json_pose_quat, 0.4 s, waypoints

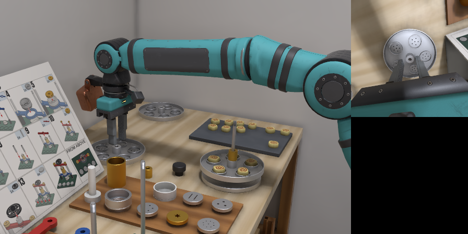R 819 -397 48, -1 1 -100, 47 89 0, 32. Camera 623 743 536, 3 -94 -35, -100 -4 2
{"arm": {"position": [0.819, -0.397, 0.048], "rotation": [0.004, -0.239, -0.971, -0.002], "gripper": 0.032}}

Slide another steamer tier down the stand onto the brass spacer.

{"arm": {"position": [0.822, -0.398, 0.021], "rotation": [0.000, -0.244, -0.970, 0.000]}}
